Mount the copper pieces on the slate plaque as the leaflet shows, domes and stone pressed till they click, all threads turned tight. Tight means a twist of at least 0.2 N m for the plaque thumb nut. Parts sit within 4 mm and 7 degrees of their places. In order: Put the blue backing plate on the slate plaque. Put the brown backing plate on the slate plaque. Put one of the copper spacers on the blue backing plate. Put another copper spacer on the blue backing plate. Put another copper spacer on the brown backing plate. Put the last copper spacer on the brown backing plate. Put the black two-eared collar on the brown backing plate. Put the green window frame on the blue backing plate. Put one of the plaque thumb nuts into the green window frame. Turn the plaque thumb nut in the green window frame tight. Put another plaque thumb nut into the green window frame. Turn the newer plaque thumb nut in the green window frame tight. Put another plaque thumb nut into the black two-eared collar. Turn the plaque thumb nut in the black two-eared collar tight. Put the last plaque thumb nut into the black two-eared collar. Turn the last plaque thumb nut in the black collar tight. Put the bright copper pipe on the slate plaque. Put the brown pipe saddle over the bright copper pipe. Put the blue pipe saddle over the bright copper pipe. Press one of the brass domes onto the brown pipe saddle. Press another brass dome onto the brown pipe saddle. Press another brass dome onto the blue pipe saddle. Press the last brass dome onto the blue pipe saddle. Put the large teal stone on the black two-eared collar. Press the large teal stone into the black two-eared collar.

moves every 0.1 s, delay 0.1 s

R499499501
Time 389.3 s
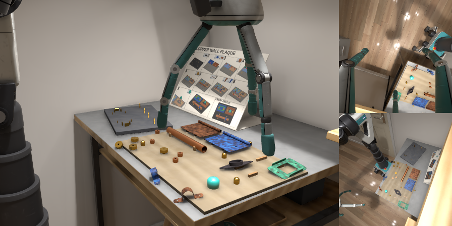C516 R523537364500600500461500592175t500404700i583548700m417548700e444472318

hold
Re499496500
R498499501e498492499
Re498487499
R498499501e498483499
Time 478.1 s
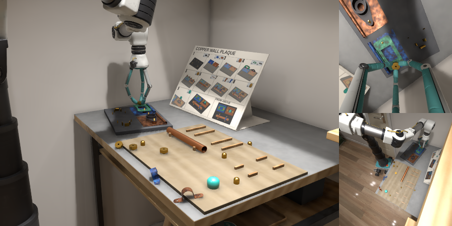C516 R468587586500600500440500580019t500484699i515508699m487509699e476493496

R498499499500575500500
R498500500500576500500e495510498
R498499500500576500500
R498499500500576500500
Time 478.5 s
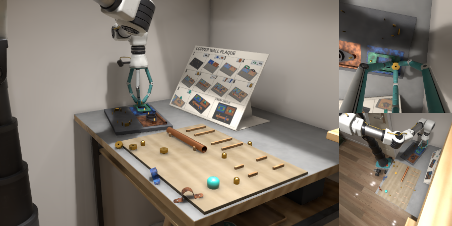C516 R468587586500600500524500597019t500484699i514508699m487508699e475497496

R498499500500575500500
R498499500500575500500e492512498
R498500500500576499500
R498499500500576499500
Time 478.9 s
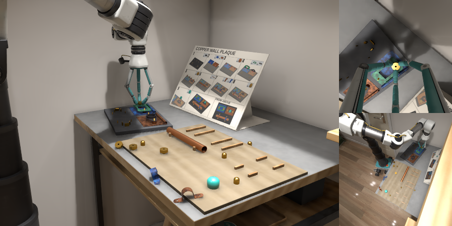C516 R468587586500600500590500543019t500484699i514509699m486508699e472502495

R498499500500576499500e489512499
R498499500500576500500
R498499501500576500500
R498499500500571500500t500507498i489495496m510494496e488511501
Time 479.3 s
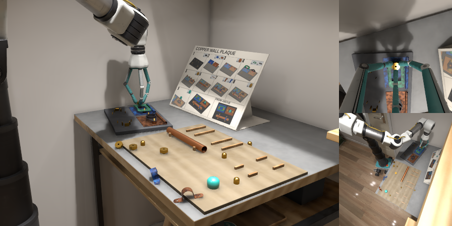C516 R467587586500600500594500467019t500485699i514509699m486509699e469505494

R499498500500551499500t500502499i496498499m504498499
R499497500t500499500i501500500m499500500
R500497500500510499500t500498500i501501500m499500500
Rt500498500i501501500m498501500
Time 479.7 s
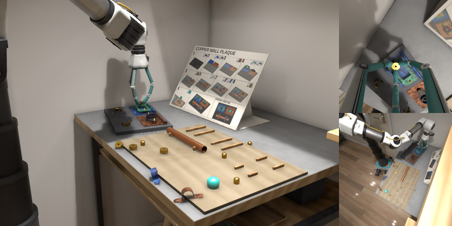C516 R468587586500600500563500422023t500483699i516509699m485510700e466508494

Rt500498500i502502500m498501500
Rt500497500i503502500m497502500
Ri502501500
Rt500498500m498501500
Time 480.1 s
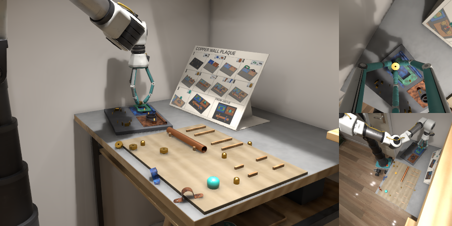C516 R468587586500600500562500422029t500480699i518511699m482511700e466508494

R498498499500487500500m499500500
R498497499500464500500i501500500
R498497500500444500500
R499498500500432500500e512485502
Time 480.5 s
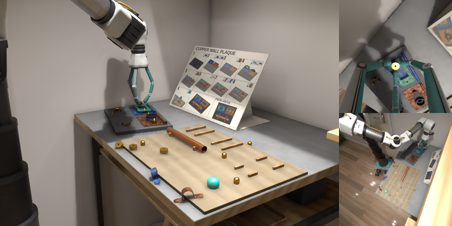C516 R468586586500600500584500446031t500479700i519511699m481511700e468507494

R499498500500428500500
R499499499500427500500
R499499499500427500500
R498499500500427500500e508485503
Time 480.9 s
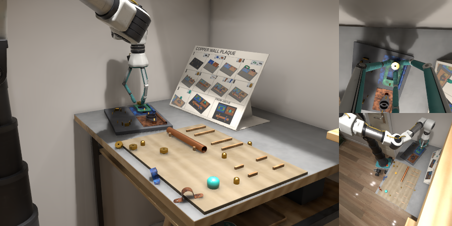C516 R468586586500600500596500528031t500479700i519511699m481511700e472502494

R499498500500427500500
R499499500499427500500
R499499499499427500500
R499499499499427500500e505487504
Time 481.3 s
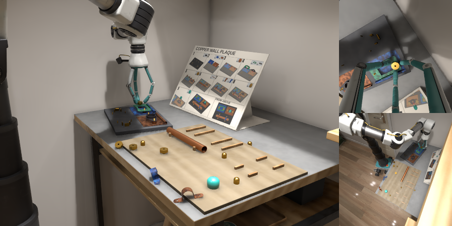C516 R468586586500600500542500591031t500479700i519511699m481511700e474498495

R499498500500426500500
R499499500500426500500
R499499500500427500500
R498499499499427500500e502488504
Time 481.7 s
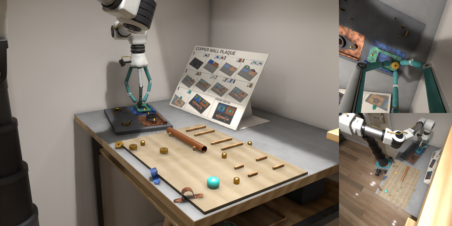C516 R468586586500600500458500591031t500479700i519511699m481511700e476494496

R499499500500427500500
R499498500500427500500
R498499499500427500500
R498498500500426500500e500490505
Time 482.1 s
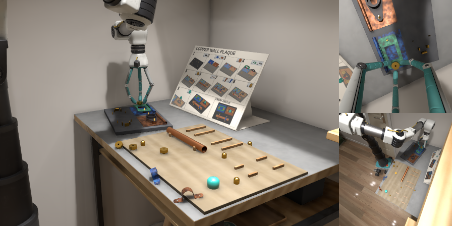C516 R468586586500600500404500528031t500479700i519511699m481511700e478491497

R499499500499426500500
R499499500500426500500
R499499500500427500500
R499498499500427500500e501492503
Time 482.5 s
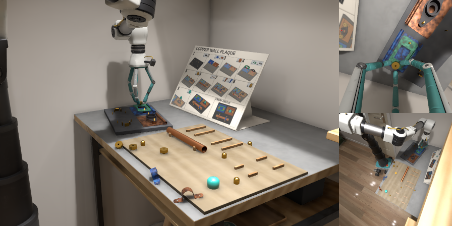C516 R468586586500600500411500454031t500479700i519511699m481511700e477489498

R499499499500427499500t500505500i496498500m505497500
R498501500500427500500
R498502500500439500500t500505500i496498500
R499501500500462500500t500501500i496497500m505497500
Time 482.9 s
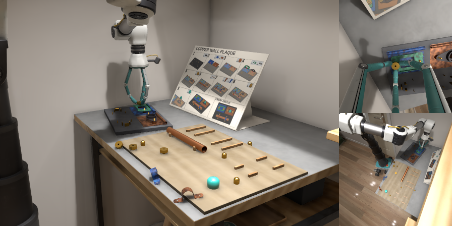C516 R468586586500600500476500403023t500482700i516510700m485509700e478486498

R499501499500496500500i496497500m501500500e498499502
R499500499500532500500t500504499i495497499m506497498e499500499
R499500499500557500500t500510497i490494496m512494495
R499500500500570500500t500514495i485493493m516491493
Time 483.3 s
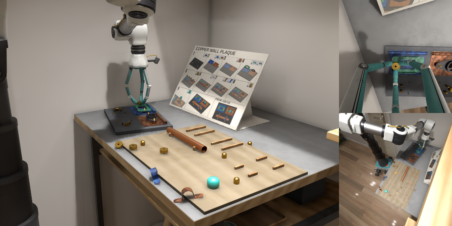C516 R468587586500600500466500406020t500484700i515507700m486509700e478486499

R499500500500574500500t500510496i487496495m512491495
R498499500500575499500t500511496i485497495m513489494e497507499
R498499499500575499500t500511497i483496495m514487494
R498499499500575500500t500513496i481495494m516486493
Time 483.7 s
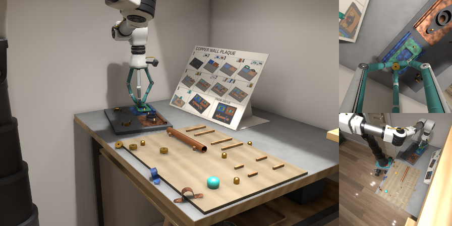C516 R468587586500600500406500466019t500485699i515507699m487509699e477489498

R498499500500576500500e496508499
R498499500500576500500i482495494
R498499500500576500500
R498499500500576500500e495509499
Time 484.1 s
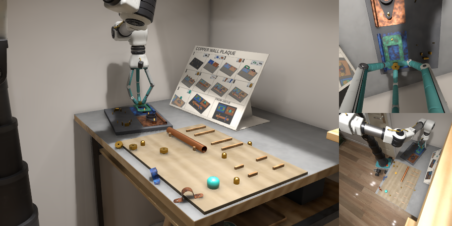C516 R468587586500600500414500551019t500484699i514507699m486508699e477492497

R499499500500576500500
R499499501500575500500
R499499501500575500500
R499499500500576499500e494510499
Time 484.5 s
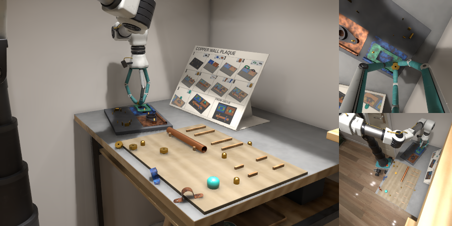C516 R468587586500600500485500599019t500484699i514507699m486508699e475496496

R499499500500576499500i482496494
R499499500500576500500
R499499500500576500500e493511499
R499499500500576500500
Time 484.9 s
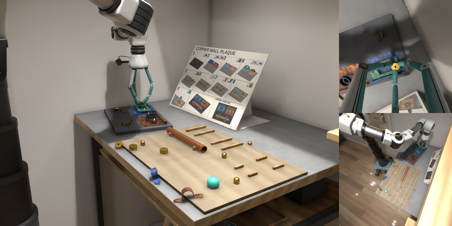C516 R468587586500600500559500581019t500484699i513508699m486508700e474499495

R499499500500575499500
R499499500500575499500e491512499
R499499500500575500500
R499499500500576500500
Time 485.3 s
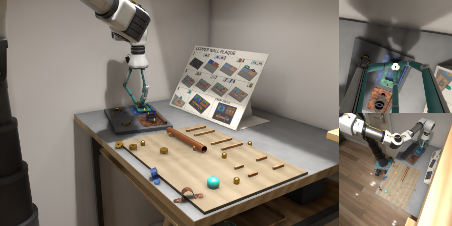C516 R468587586500600500600500495019t500485699i513508699m485508700e470504495

R499499499500576500500e488513499
R499499499500576499500
R499499499500562499500t500506498i491498497m509493496
R498498499500539499500t500499500i500499500m500500501
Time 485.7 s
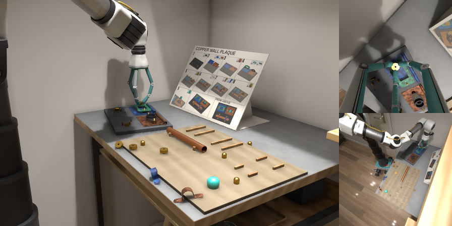C516 R468587586500600500568500427019t500485699i513508699m485508700e467507494

R498497499i501500500m499500500
Rt500499500i501501500m498501500
Rt500498500i501502500
Rt500497500i501502500m498501500
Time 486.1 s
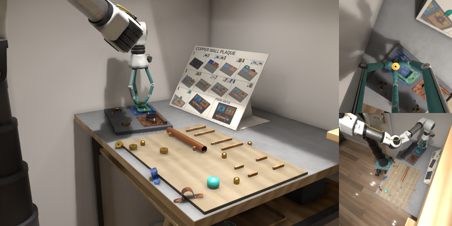C516 R468587586500600500549500413023t500482699i516508699m484509700e465509494

Ri502502500m498501500
Rm498501500
R499499500500496500500m498501500
R499498500500476500500t500499500e507492501
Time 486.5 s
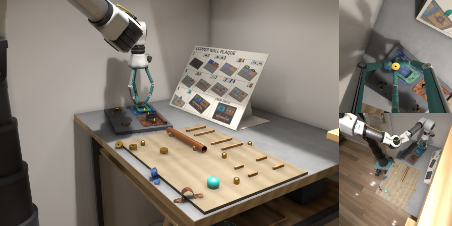C516 R468587586500600500549500413029t500480699i518510699m482510700e465509494

R499497500500452500500i501500500
R499497500500435500500
R498498499500427500500t500499500
R498498500500425500500e512484502
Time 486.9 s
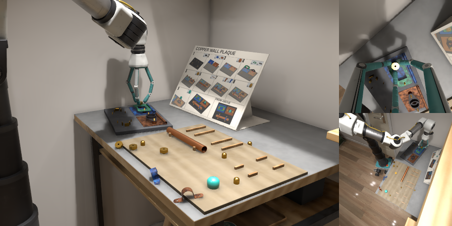C516 R468586586500600500592500461031t500479699i519511699m481510700e469506494

R499499499500425500500
R500498499500425500500
R499499499499425501500
R498498500499425500500e506484505
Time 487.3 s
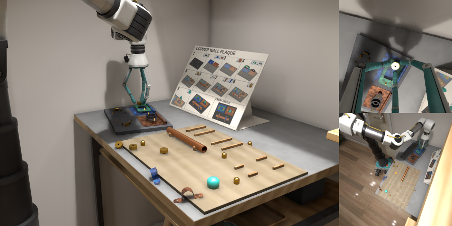C516 R468586586501600500593499536031t500478699i519511699m481510700e472502494

R499499500500425500500
R499499500500425500500
R499499499500425500500
R498499500499425500500e503486505
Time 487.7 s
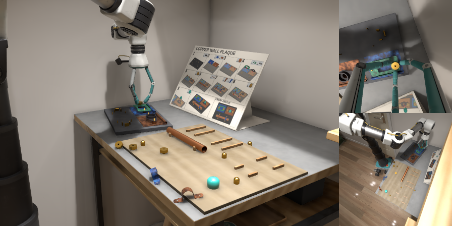C516 R468586586500600500521500598031t500478699i519511699m481510700e475497495

R498499500499424500500
R499498500500424500500
R499499499500425500500
R499499499500425500500e502489504
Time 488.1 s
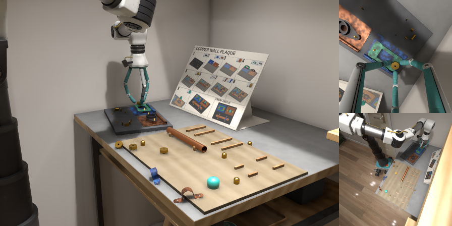C516 R468586586500600500438500578031t500478699i519511699m481510700e477493496

R499499500499425500500
R498498500500424500500
R499498500500424500500
R499499499500425500500e501492504
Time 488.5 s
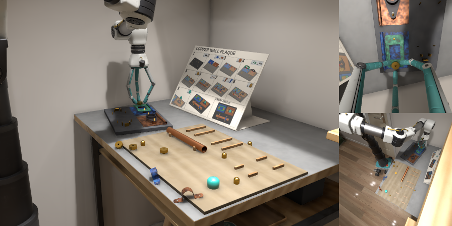C516 R468586586500600500401500512031t500478699i519511699m481510700e477490497

R499499499500425500500
R498499500500425500500
R498499500500425500500t500502500i498499500m504499499
R498500500500425500500t500507500i496498500m506498499e499492503
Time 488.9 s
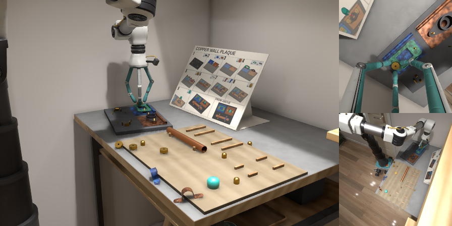C516 R468586586500600500428500431031t500478699i519511699m481510700e478488498

R499501500500428500500t500509500i496498500m505498500
R499501500500449500500t500504500i496498500m504498500
R499501499500476500500t500501500i499500500m500499500
R498501499500514500500t500505498i493496498m508496497
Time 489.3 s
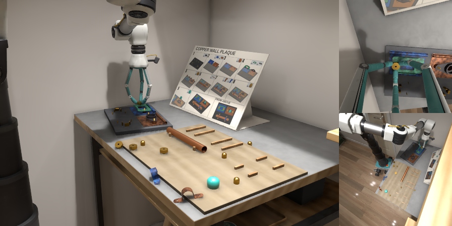C516 R468587586500600500492500400022t500483700i515509700m485509700e478486499

R499501499500545499500t500511496i487493495m514493495
R499500499500565500500t500514495i482490493m518491493e498506499
R499500499500573500500i482492493m516489493
R499500499500575500500i482493494
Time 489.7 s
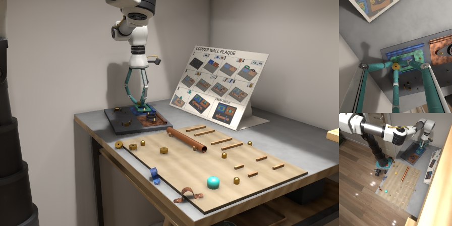C516 R468587586500600500437500422019t500485699i515507699m487509699e478487498

R498500499500576500500i482494494e498507499
R498499499500576500500
R498499500500576500500
R498499500500575500500
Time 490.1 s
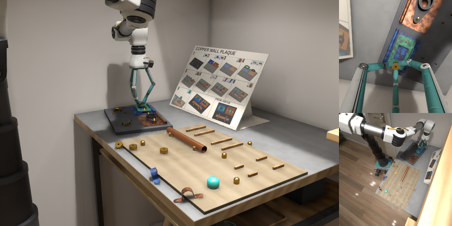C516 R468587586500600500401500489019t500485699i515507699m487509699e478489498

R498499500500575500500e495509500
R498499500500576500500
R498499500500576500500i482495494m515489494
R498500500500576500500e495510500
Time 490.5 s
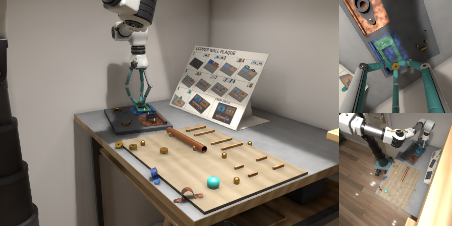C516 R468587586500600500437500577019t500485699i515507699m487508699e476493496

R498499501500575500500
R498499501500575500500
R498499501500576500500
R499499501500576500500e493510499
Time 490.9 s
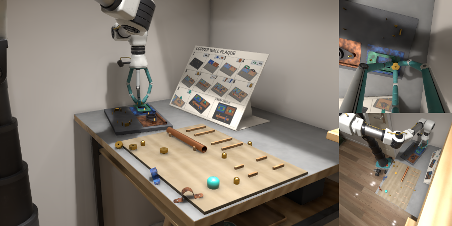C516 R468587586500600500519500598019t500485699i514507699m486508699e475497496

R499500500500576500500
R499499500500576499500
R499499500500576499500e492512499
R499500500500576500500
